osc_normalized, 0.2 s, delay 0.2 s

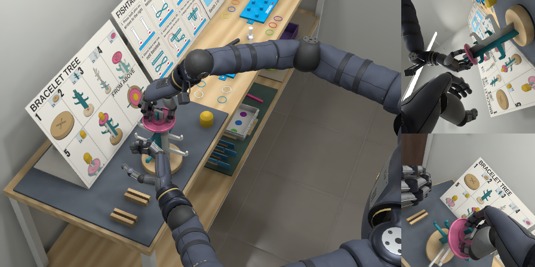R 713 -46 203, 1 0 -100, 97 24 1, 34, tips 15 23 124, 20 71 126, 4 73 125, -12 66 122, -28 67 109. L 708 121 213, 100 -2 0, 2 97 -25, 34, tips 15 -22 125, 21 -71 125, 4 -71 125, -13 -72 121, -28 -74 109. Camera 190 892 1311, 26 -62 -74, -92 -40 0

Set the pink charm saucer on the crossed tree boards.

[-0.002, 0.001, 0.027, 0.000, 0.000, 0.000, 0.13, -0.002, -0.023, 0.002, 0.003, 0.019, 0.001, -0.005, 0.018, 0.001, 0.000, 0.028, 0.000, -0.001, 0.029, 0.000, 0.000, 0.000, 0.000, 0.000, 0.000, 0.000, 0.28, 0.000, 0.000, 0.000, 0.000, 0.000, 0.000, 0.000, 0.000, 0.000, 0.000, 0.000, 0.000, 0.000, 0.000, 0.000]
